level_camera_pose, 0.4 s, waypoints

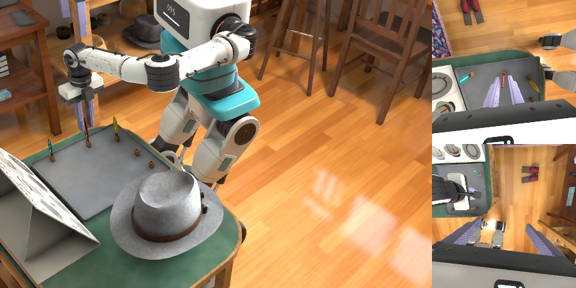R -389 808 1465, 0 100 0, -56 0 83, 128. L -341 1065 1278, 0 100 0, 72 0 70, 23. Base. Camera 1164, 5 66 75, 100 -7 0
R403702616500600500444500583128 L415766570500600500572500570023 B500500500

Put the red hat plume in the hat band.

L415766570500600500572500570000
